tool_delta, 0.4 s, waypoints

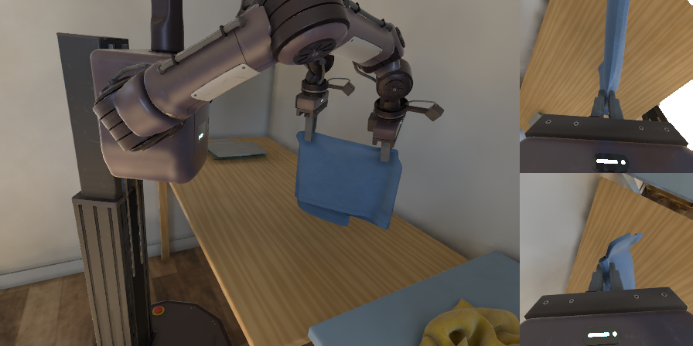R 341 219 709, 30 88 36, -44 46 -77, 10. L 161 216 814, 8 98 15, -49 17 -86, 7. Base. Camera 528, 4 39 92, 100 -9 0

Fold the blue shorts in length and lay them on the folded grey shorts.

R501501499500500500496 L500502499500500500499 B500504506
